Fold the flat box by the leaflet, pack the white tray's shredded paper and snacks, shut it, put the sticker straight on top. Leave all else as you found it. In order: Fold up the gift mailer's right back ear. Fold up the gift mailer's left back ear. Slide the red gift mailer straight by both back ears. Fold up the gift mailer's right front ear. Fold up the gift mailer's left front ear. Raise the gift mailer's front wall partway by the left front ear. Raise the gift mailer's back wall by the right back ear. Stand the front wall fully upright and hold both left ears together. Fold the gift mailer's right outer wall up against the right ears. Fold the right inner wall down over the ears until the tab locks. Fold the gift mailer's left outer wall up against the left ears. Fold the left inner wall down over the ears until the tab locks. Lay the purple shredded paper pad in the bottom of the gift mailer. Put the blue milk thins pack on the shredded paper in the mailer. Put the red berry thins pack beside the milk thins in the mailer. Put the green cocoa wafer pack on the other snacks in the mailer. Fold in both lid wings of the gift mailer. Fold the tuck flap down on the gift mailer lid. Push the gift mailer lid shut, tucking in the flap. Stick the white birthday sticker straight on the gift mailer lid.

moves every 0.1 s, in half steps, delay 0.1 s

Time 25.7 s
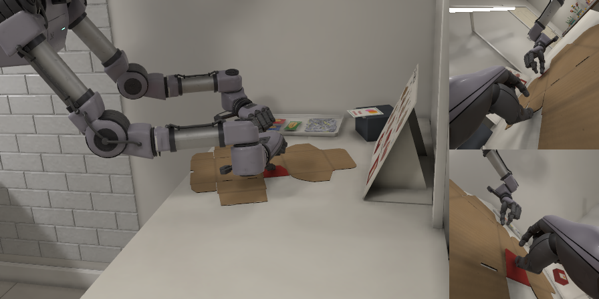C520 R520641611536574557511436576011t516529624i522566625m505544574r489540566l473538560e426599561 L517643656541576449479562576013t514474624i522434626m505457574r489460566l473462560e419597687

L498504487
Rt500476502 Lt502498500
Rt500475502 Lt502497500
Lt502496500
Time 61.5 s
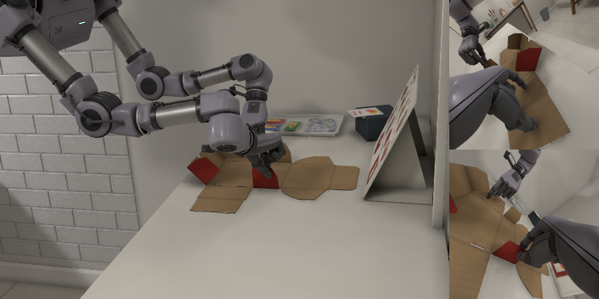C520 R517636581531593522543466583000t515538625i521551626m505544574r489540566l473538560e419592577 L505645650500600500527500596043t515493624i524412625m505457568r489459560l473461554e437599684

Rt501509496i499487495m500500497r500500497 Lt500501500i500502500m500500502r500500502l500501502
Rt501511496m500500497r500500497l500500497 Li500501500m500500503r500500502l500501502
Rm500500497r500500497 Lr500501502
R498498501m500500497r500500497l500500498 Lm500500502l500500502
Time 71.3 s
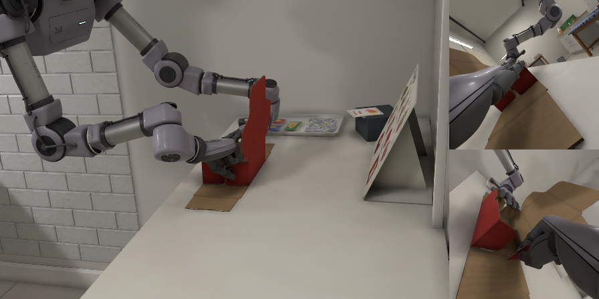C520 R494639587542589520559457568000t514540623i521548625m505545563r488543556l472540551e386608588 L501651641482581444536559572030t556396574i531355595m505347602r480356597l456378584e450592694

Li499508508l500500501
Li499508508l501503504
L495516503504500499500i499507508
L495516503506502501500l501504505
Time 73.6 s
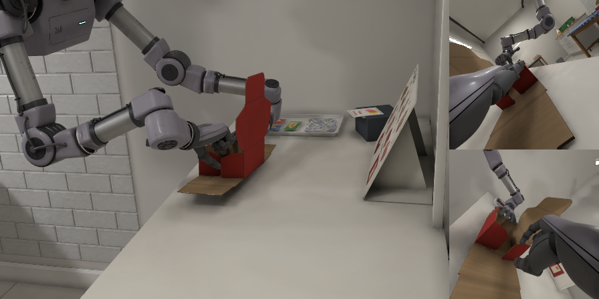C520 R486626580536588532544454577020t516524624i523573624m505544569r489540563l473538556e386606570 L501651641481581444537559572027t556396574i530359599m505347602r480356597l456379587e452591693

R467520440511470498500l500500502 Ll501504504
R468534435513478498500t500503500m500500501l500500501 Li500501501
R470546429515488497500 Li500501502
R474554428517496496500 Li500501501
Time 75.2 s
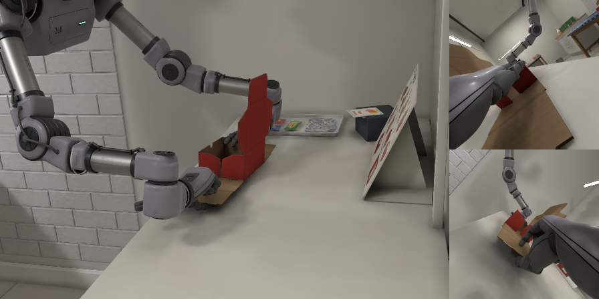C520 R477643560531578554522439576011t515528624i522566626m505544574r489540566l473538559e392596550 L501652641480581445536558573030t556396574i531355594m505347602r480356597l456379584e452590693

R498502504t500496501
R498500504 Ll500500501
R498494504
R498488504 Ll500501502
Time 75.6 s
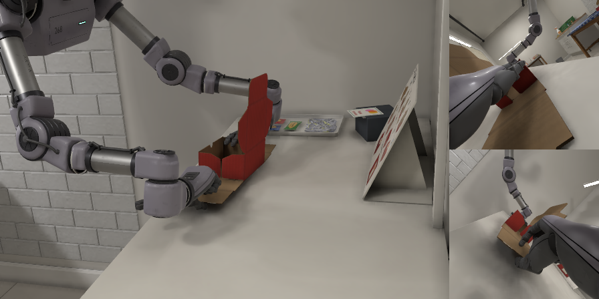C520 R477643561531578554522439576013t515527624i522566626m505544574r489540566l473538559e392597551 L501652641480581445536558573029t556396574i530356595m505347602r480356597l456379584e452590693

R499480506t500499500 Li499507508l500501502
R499474506t500502500
R501470509 Li499507508l501501502
R503466515 Li499507508
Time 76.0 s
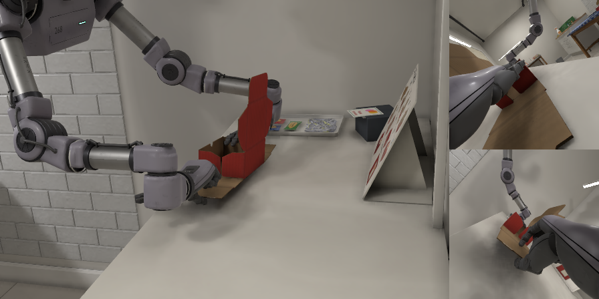C520 R477638562531578554522439576014t515525625i522566626m505544574r489540566l473538559e390597550 L501651641480581445536558573028t556396574i530357597m505347602r480356597l456378585e452590693

R504464521 Ll501502503
R504468524 Ll500501502
R506472530497500502500 Li499506507
R506478534491500504500t500500499 Li499505506
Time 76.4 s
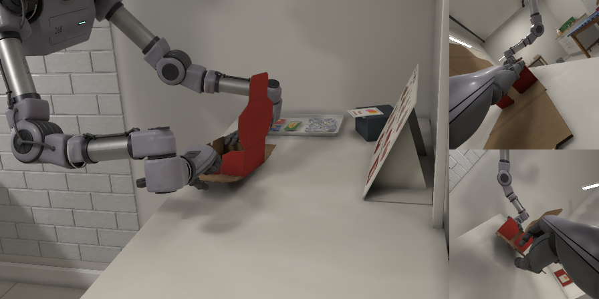C520 R479630567530579554522439576013t515526625i522566626m505544574r489540566l473538559e388599552 L501651641480581444536559572028t556396574i530358598m505347602r480356597l456377585e452590693

R508488538486500504500 Ll501503503
R507498536483500504500 Ll501503504
R504504524488500503500t500501500
Li499506506l500501501
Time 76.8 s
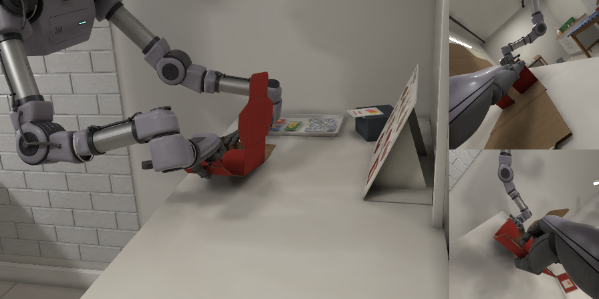C520 R481628574528584546524448582014t515526624i522566626m505544574r489540566l473538559e389602559 L501651641480581444536559572029t556396574i530357597m505347602r480356597l456378586e452590693

R497500499 Ll500501501
R497500499 Ll501502502
Ll501501501
Li500502502l501502502
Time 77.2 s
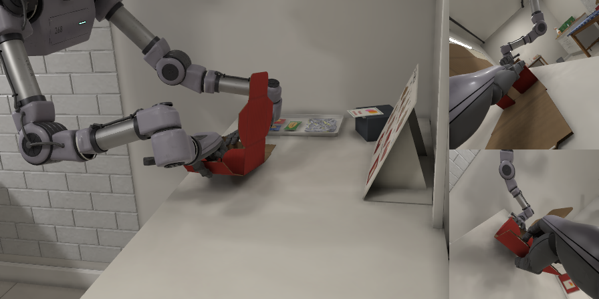C520 R481629575528585545524449582013t515527624i522566626m505544574r489540566l473538559e389602559 L502651641481581444537559572027t556396574i530360600m505347602r480356597l456377585e452591693

Li500501502l501501501
R496502498 Li500501501l501502502
Li500501502l501501501
Ll501502502
Ll501501500
Rt499500500 Li499504505l500501500
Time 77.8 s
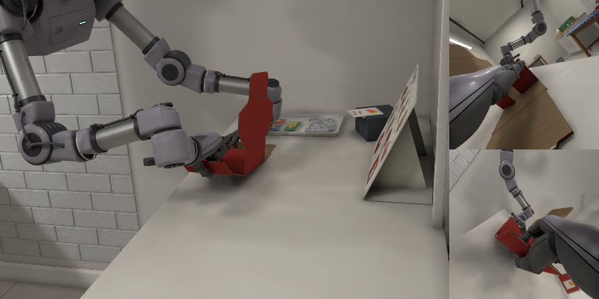C520 R481629575528585545524449582013t515527624i522566626m505544574r489540566l473538559e389602559 L502651641481581444537559572030t556396574i531355595m505347602r480356597l456378586e452591693

R494498494502502499500 Ll500501499
R489488483508506497500 Li499506506l500500498
R481480472512508497500 Ll500499498
R477478469512506497500 Ll500499497
R478482474511504498500t501500500 Li500502502l500499497
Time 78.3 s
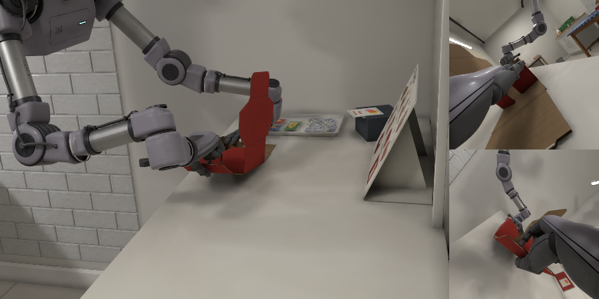C520 R480626572531582548526444579013t514527624i522566626m505544574r489540566l473538559e386601555 L502651642481581444537559572028t556396574i530358598m505347602r480356597l455377584e452591693

R478484478508502497500t501500500 Li500502503l500499497
R481488482506500498500 Ll500499497
R486494490 Li500502503l500499497
R493500497502500499500 Li499503503l500499497
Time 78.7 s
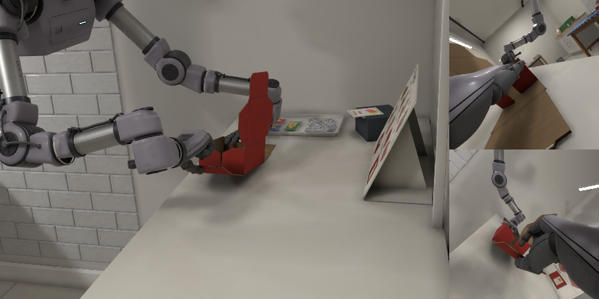C520 R475622567533578553526439575013t515526624i522566626m505544574r489540566l473538559e380598548 L501651641481581444537559572029t556396574i530356596m505347602r480356597l455375582e452590693

Ll500499496
Li499504504l500499496
Ri500497499 Li499504504l500499496
Ri499494500 Li499504505l500499496
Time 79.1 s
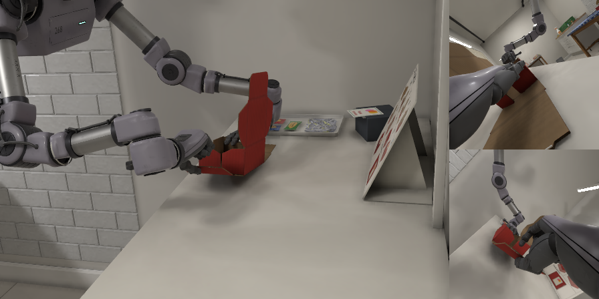C520 R475622567534578553526438574014t515526624i522566626m505544574r489540566l473538559e379598548 L501651641481581444537559572029t556396574i530357597m505347602r480356597l455374580e452590693

Li499504505l500499496
Ri500495500 Ll500499497
Ri499494500 Li499504505l500499497
Ri500494500 Ll500500497
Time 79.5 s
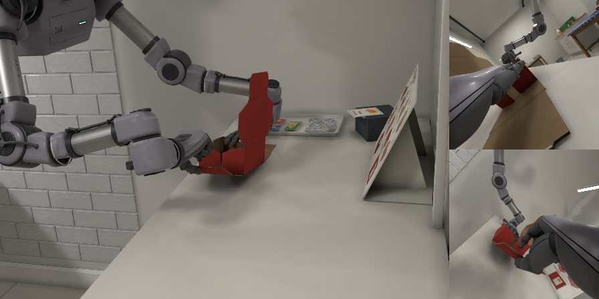C520 R475622567534578553526438574011t515526624i522560626m505544574r489540566l473538559e380598548 L501651641481581444536559572029t556396574i530357597m505347602r480356597l455373578e452590693

Ri500494500
Rt500501500i500494499 Ll500500497
Rt500506499i499495498m500500499l500500499 Ll501504506
Rt500510498i499493496m500500497r500500497l500500497 Ll502507511
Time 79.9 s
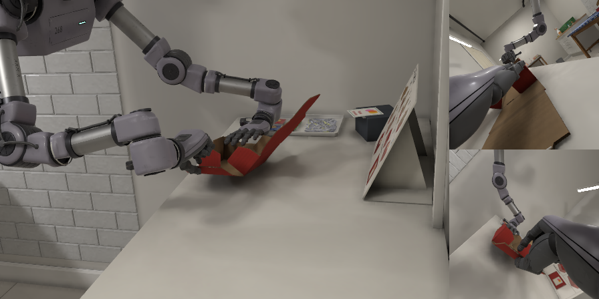C520 R475622567534578553526438574007t515526624i521553626m505544574r489540566l473538559e380598548 L501651641480581445536559573029t556396574i530356596m505347602r480356597l454373576e452590693

Rt501512497i500492496 Ll501505509
Rm500500497r500500497l500500498 Li499505507
Rt501507498i500494498m500500497r500500497l500500498
Rm500500497l500500498 Li499507508
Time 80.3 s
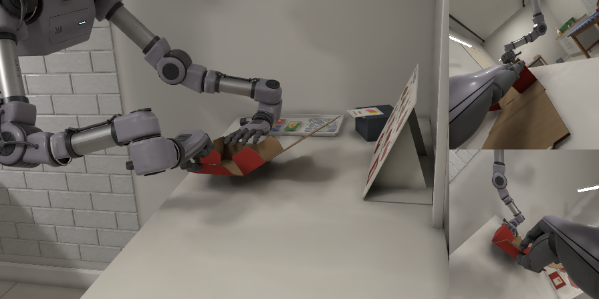C520 R475622567534578553526438574000t515533623i520547623m505544571r489540563l473538557e380598548 L501651641479581445536559573030t556396574i531355595m505347602r480356597l456378585e452590693

Rm500500497r500500497l500500498 Li499506508
Rt501508498i500493497m500500497r500501497l500501498
Rm500500497l500501498 Li499507508
Rm500500497r500501498l500501498 Li499509510
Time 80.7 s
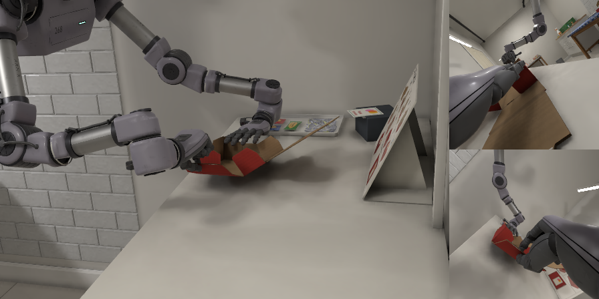C520 R475622567534578553526438574000t515533623i520547623m505544567r489541559l473538554e380598548 L501651641479581445536559573030t556396574i531354594m505347602r480356597l456378585e452590693

R497506495498500501500 L493516497i499510510
R494512492497500502500m500501498r500501498l500501498 L492516496i499508509
R494516492497500502500 L492516496
R497516495494500502500 L492516496
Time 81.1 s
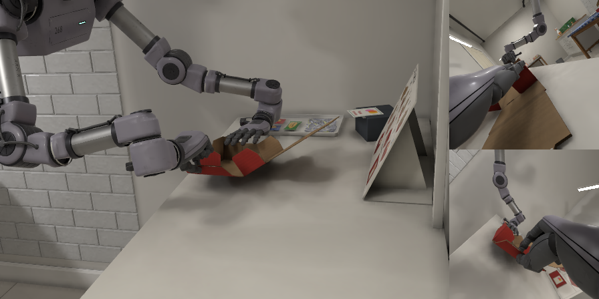C520 R475624566533579552526439575000t515533623i520547623m505544564r488542557l472539552e380598548 L501651641479581445536559573028t556396574i530358598m505347602r480356597l456378585e452590693

R499514498494500502500 L491516494
R498512501496500501500 L491518494
R498514501496500501500 L491518494
R498514504494500502500
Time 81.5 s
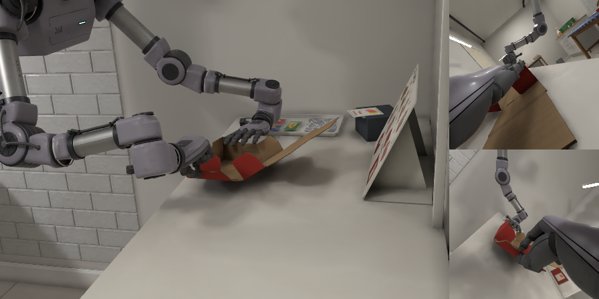C520 R475627566532581549527442577000t515533623i520547623m505545563r488542556l472540551e380599549 L501651640479581445536559572029t556396574i530356596m505347602r480356597l456378585e452590692

R498514504495500503500 L491518497i499509509
R499514506495500503500 L491518497
R500514507 L491518497
R501514509496500501500 L492516498t499500501i499508508
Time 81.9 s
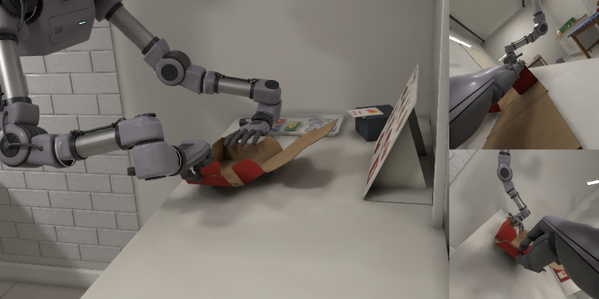C520 R475630567531583546528445579000t515533623i520546623m505545563r488542556l472540551e381600551 L500651639479581445536559573028t556396574i530358598m505347602r480356597l456378585e452591692

R501514509494500502500 L492516498i499508509
R501516512 L492516498i499508509
R502516513496500501500 L491516497t500501500i499508508
R501516512496500501500 L489518495t499500500i499507507
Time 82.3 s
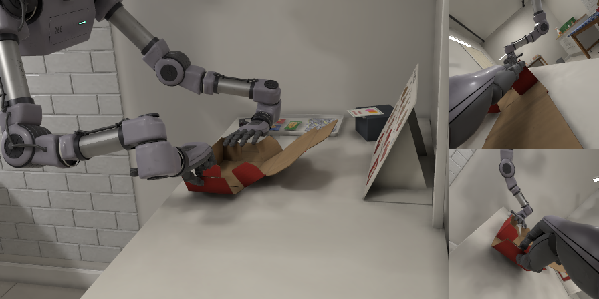C520 R476633568530585544529448581000t515533623i520546623m505545563r488542556l472540551e382601554 L500651639479581445536559573029t556397575i530358598m505347602r480356597l456378585e451591691

R498510508497500502500 Lt499500499i499506507
R498506504 Li499507507
Lt501500499i499506507
Lt502501500i499506507
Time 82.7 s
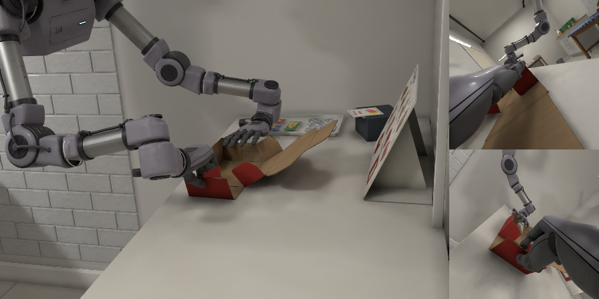C520 R476634570530586542529450582000t515534623i520546623m505545563r488542556l472540551e383602556 L500651638479581445536559572029t557397574i530358598m505347602r480356597l456378585e451591691

Ri500494498r500501500 Li499506507
R496502501t500503499i500498499 Lt502500500i499506507
R497500499t500499500i500500499r500499500 Lt500499500i499507508
R495494496i500501500r500499500
R494488492t500499500i500501500 Lt493497500
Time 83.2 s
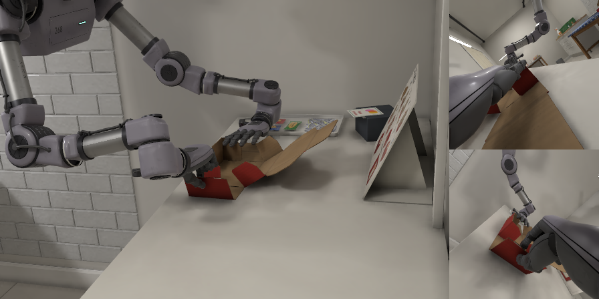C520 R476634570530586542529450582000t514532623i520547623m505545563r488542556l472540551e383602556 L500651638479581445536559572031t559397574i530356596m505347602r480356597l456378585e451591691

R495472489496500501500i500501500 L495518496503498491500t495498500
R499456491492502503500t500498500i500502500 L498516497500498486500i499508509
R517448508488510503500t501494500i501508501m500499502r500500502l500499502 L499516496501498483500
R540448531485520503500t501489501i502516502m500499506r500499505l500499504 L501516494501498483500t495499500
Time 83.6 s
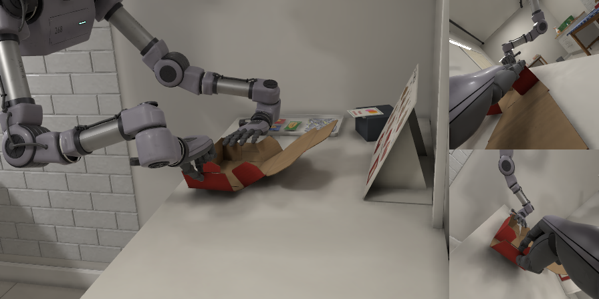C520 R478626569529588536532455583003t515529624i521550624m505545564r488542556l472539551e382602555 L501651638484580443540558571030t557397574i530356596m505347602r480356597l456378585e450592692

R559452549483526504500t501489501i502515502m500498507r500499506l500499504 L502514496499498481500t494498500
R569458557483528504500t500491500i501511501m500499507r500499506l500499505 L502514496499498481500t494498500i499509509
R574482557488520503500t500495500m500500505r500499505l500499504 L502514496499498481500t494498500
R575506556494510502500l500499504 L502514496499498481500i499508509
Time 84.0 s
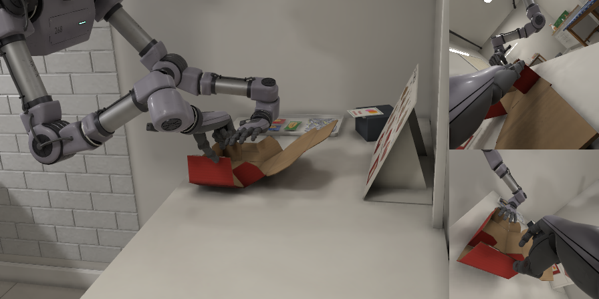C520 R490618578532592522547464581022t515517624i522565625m505543571r489541563l473538556e391604569 L503650637492580440545556569028t555396574i530358598m505347602r480356597l456378585e449593692

R553512539t500501500i500501500m500501502r500500502 L501514497500498486500t495499501i499508508
R520506516r500500501 Lt495499501i499507508
Rt500504500
Rt500504500 Li499506507
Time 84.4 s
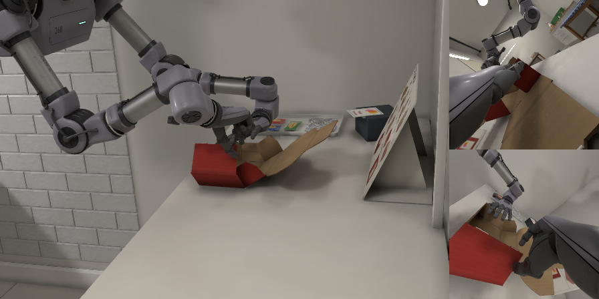C520 R499619584532593520549466580024t515517624i522567625m505544574r489540566l473537559e402603582 L504649637496579439548555568028t554396575i530357598m505347602r480356597l456378585e448594693

Rt499504500
R497502499t499504500
Li499508508
Rt500503500
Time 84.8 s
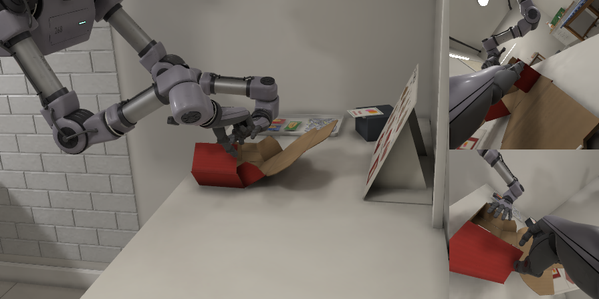C520 R499620584532593520549466580019t515521624i522567625m505544574r489540566l473537559e402603582 L504649637496579439548555568028t553396575i530357597m505347602r480356597l456378585e448594693

Li499508508
R501502497
R510500493 Lt497498500i499507508
R518496488
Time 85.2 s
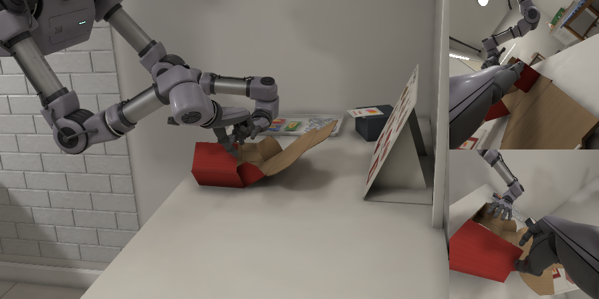C520 R500620584532593520549466580018t515522624i522567625m505544574r489540566l473537559e402603582 L504650637496579439548555568027t553396575i530358598m505347602r480356597l456378585e448594693

R522494490 Lt499499499i499506507
R518496495t501500500 Lt501500499i499506507
R511498498 Lt497499500
Lt499500500
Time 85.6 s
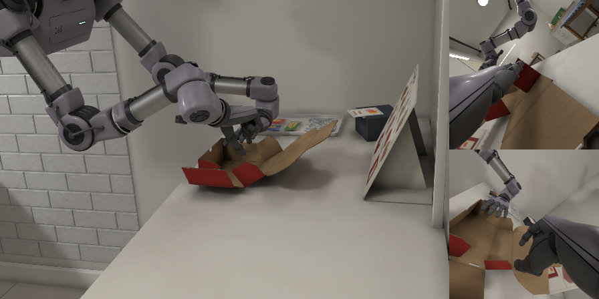C520 R504619582532593520549466580018t515522624i522567625m505544574r489540566l473537559e406600580 L504649637496579439548555568028t554395574i530356596m505347602r480356597l456378585e448594693

hold
Rt500501500
R494508499t500502500 Lt499500500
R490528499t500503500
R486546497 L494518499t498499501
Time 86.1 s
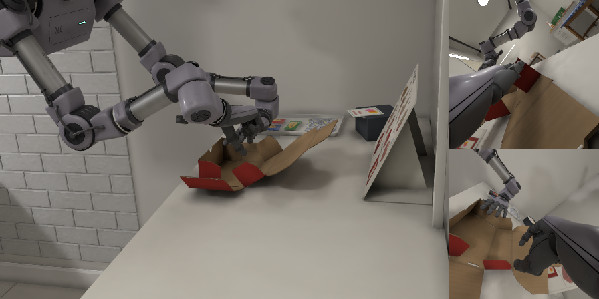C520 R504619582532593520549466580017t515523624i522567625m505544574r489540566l473537559e407600580 L504649637496579439548555568029t554396574i530355596m505347602r480356597l456378585e448594693

R489546498
R494536499
R497532499 Lt500500501
R496528498 Li499508509
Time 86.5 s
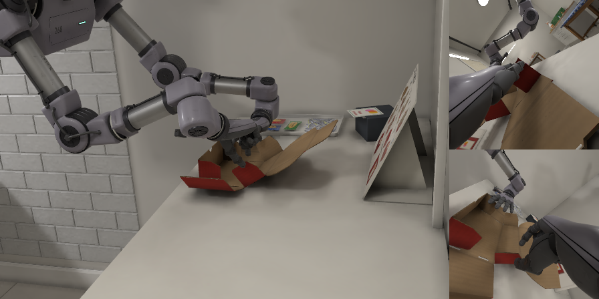C520 R503628582532592520549466580015t515525624i522567625m505544574r489540566l473537559e404602580 L504649637496579439548555568029t554396575i530355596m505347602r480356597l456378585e448594693

R496516498 Lt501500500
Li499509509
hold
Li499509509
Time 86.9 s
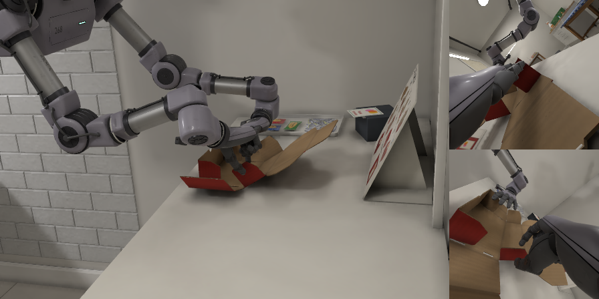C520 R503631582532592520549466580015t515525624i522567625m505544574r489540566l473537559e403602580 L504649637496579439548555568029t555396575i530357597m505347602r480356597l456378585e448593693

Li499508508
hold
R500500500
hold
Lt501500499
hold
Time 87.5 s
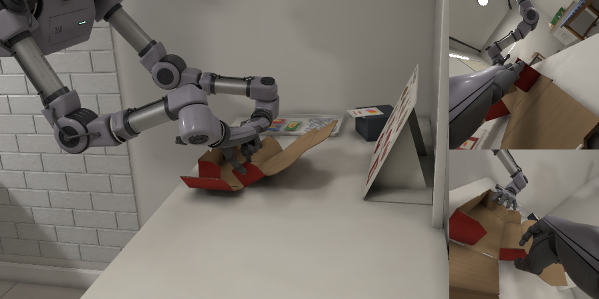C520 R503631582532593520549466580015t515525624i522567625m505544574r489540566l473537559e403602580 L504650637496579439548555568027t555396575i530359599m505347602r480356597l456378585e448594693

Li499506507
R497500499
Rt500503500i500497500 Li499506507
Rt500504500i500496500 Lt500500501i499505506
Rt500504500i500496500
Rt500504500i500496500 Li499506507
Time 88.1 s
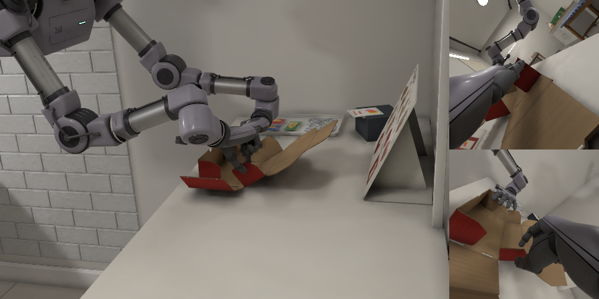C520 R503631582532593520549466580011t515528624i522564625m505544574r489540566l473537559e403602580 L504649637496579439548555568029t556396574i530356596m505347602r480356597l456378585e448594693

Rt500504500i500496500 Lt501501500i499507508
Rt500504500i500496500
Rt500504500i500496500 Lt500500501
Rt500504500i500496500 Li499508509
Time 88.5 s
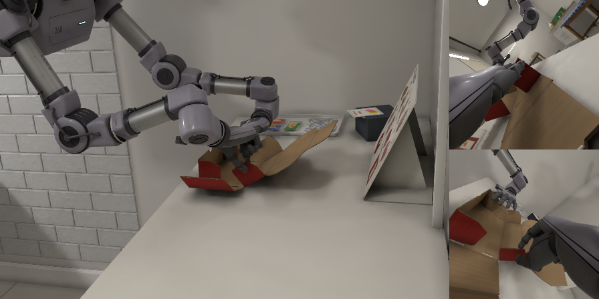C520 R503631582532593520549466580004t516533624i522559625m505544574r489540566l473537559e403602580 L504649637496579439548555568030t556397574i530356596m505347602r480356597l456378585e448594693

Rt499504500i499495500 Lt499500500
Rt499504500i499495500 Lt499499500
Rt500504500i500495500
Rt500504500i499495500 Li499509509
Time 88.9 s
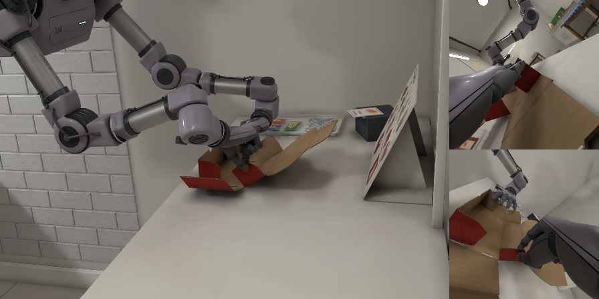C520 R503631582532593520549466580000t515538624i521554626m505544574r489540566l473537559e403602580 L504649637496579439548555568030t556397575i530356596m505347602r480356597l456378585e448594693

Rt500504500
Rt501502499i500497499 Li499508509
Rt501506498i499493497m500500499r500500499l500500499 Lt499499500i499508508
Rt501510496i499489495m500500497r500500497l500500497 Li499507508
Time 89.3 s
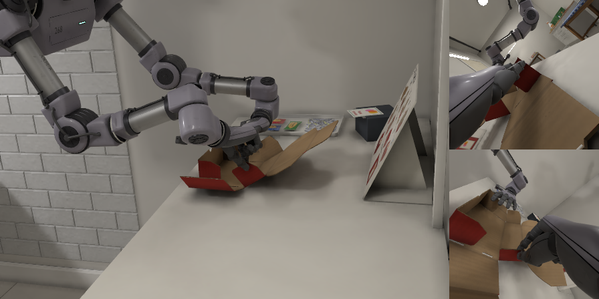C520 R503631582532593520549466580000t515539625i521552626m505544574r489540566l473537559e403602580 L504650637496579439548555568029t556396575i530357597m505347602r480356597l456378585e448594693

Rt501511496i499489495 Li499507508
Rt502512496i499489496m500500497r500500497 Lt497499500
R491500504499500498500t502511496m500500497r500500497l500500498 Lt498499500
R481500508m500500497l500500498
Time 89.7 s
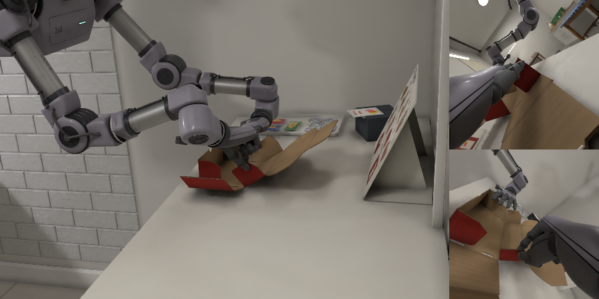C520 R503631582532592520549466580000t514540624i521551626m505544570r489540562l473537557e403602580 L504649637496579439548555568029t556396574i530356596m505347602r480356597l456378585e448594693

R478502510499500498500i499489495m500500497r500500497l500500498
R478504510499500498500m500500497r500501497l500500498 Lt499500500
R479506512499500498500 Lt500500499
R477508513499500498500m500500497r500501498l500501498 Lt499500500
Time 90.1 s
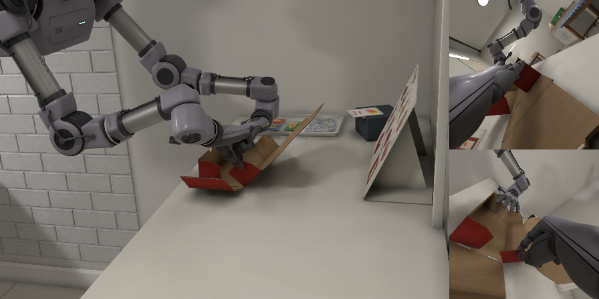C520 R499631584534592519549466580000t514541624i521551625m505544567r488541558l473537554e399604582 L504649637496579439548555568029t556396574i530356596m505347602r480356597l456378585e448594693

R479510512 Lt498499500
R478512510499502498500
R479514509t504509497i499488495m500501498r500501499l500501499 Lt497499500
R479516512497500499500 Li498509509
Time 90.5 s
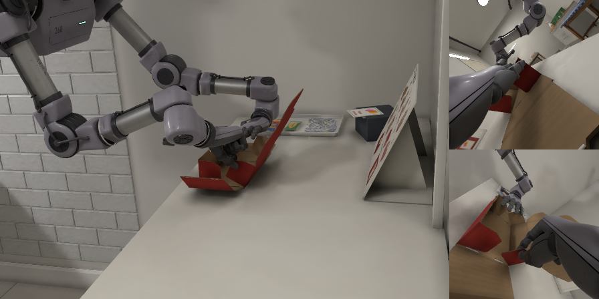C520 R495632586536592518549465580000t513541623i521551626m505544564r488541557l473538552e395606585 L504649637496579439548555568029t556396574i530356596m505347602r480356597l456378585e448594693

R481516511497500499500
R481518508499500498500 Li499509509
R482518505499500498500r500501499l500501499 Lt497499500i499508508
R483518504 Lt496499501i499508508
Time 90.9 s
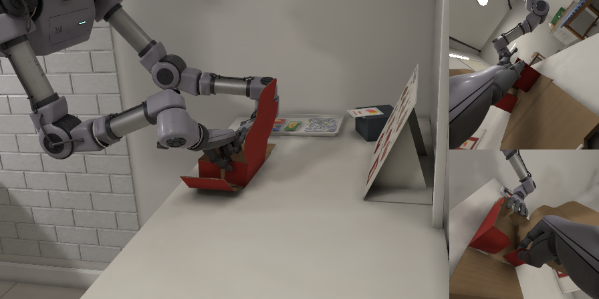C520 R492635588538591516548466580000t514541623i521552626m505545563r488542556l472539552e391607588 L504650637496579439548555568028t556396574i530359599m505347602r480356597l456378585e448594693

R489518502500500500500
R493518500
Lt497499500
hold
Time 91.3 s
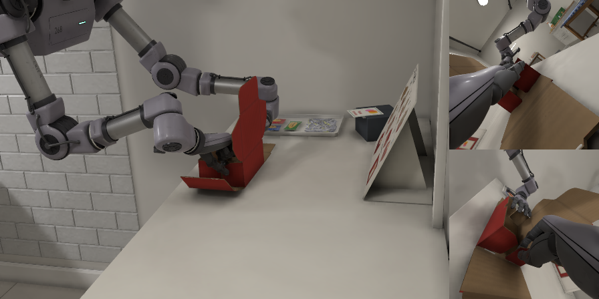C520 R490637589538591516548465580000t514541623i521552626m505545563r488543555l472540551e388608589 L504650637496579439548555568028t555396575i530360599m505347602r480356597l456378585e448594693

Li499506507
Li499506507
Li499506507
Li499505506
hold
L491520501507498503500i499506507
L487522502509498511500
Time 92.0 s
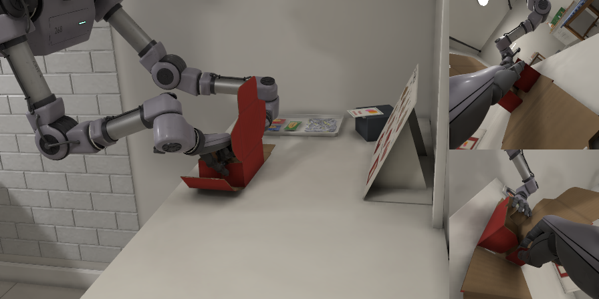C520 R490637589538591516548465580000t514541623i521552626m505545563r488543555l472540551e388608589 L504650637496579439548555568029t555396575i530356596m505347602r480356597l456378585e448594693

L483522504509498513500
L483522504509498513500
L483522504509498513500t498499499
L483522504509498511500t498499499i499508509
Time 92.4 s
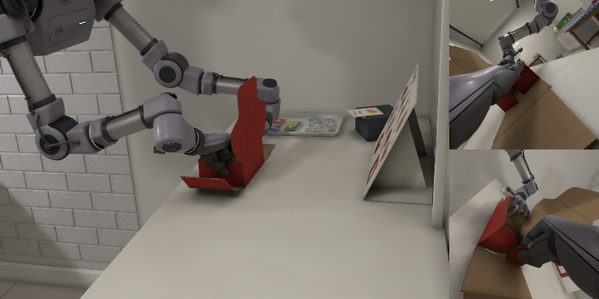C520 R490637589538591516548465580000t515541623i521552626m505545563r488543555l472540551e388608589 L502651638486580442540558571029t555396575i530355595m505347602r480356597l456378585e450592692

L485520503508498509500
L487520502507500507500t497499500
L489520502i499509509
hold
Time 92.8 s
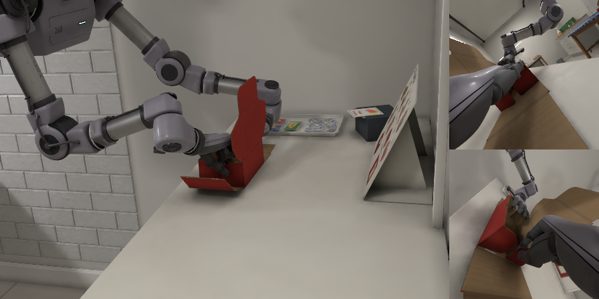C520 R490637589538591516548465580000t515541623i521552626m505545563r488543555l472540551e388608589 L500651638479581444536559572028t554395574i530357597m505347602r480356597l455377584e452590691

Li499508509
Rt503508498i499486495 Li499506507l500502502
Li499507508l500502503
Li499508509
R499508498
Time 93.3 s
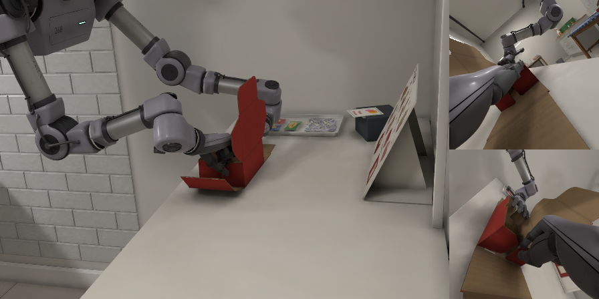C520 R490637589538591516548465580000t515541624i521552626m505545563r488543555l472540551e388608589 L500651638479581444536559572028t554395574i530356597m505347602r480356597l456377584e452590691

Lt498500501l501503504
L487522502507498503500i499507508
hold
Li499507507
